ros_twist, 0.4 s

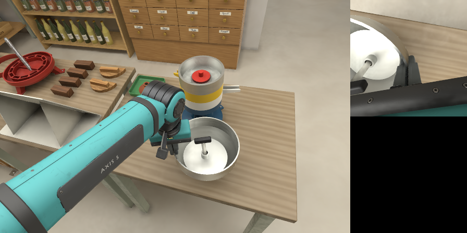R 588 -210 141, 0 2 -100, -26 97 2, 2. Camera 274 -343 721, 60 20 -78, 18 -98 -12

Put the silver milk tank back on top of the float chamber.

twist: {linear: {x: 0.020, y: -0.006, z: 0.247}, angular: {x: 0.00, y: 0.00, z: 0.00}}
gripper: {position: 0.000}
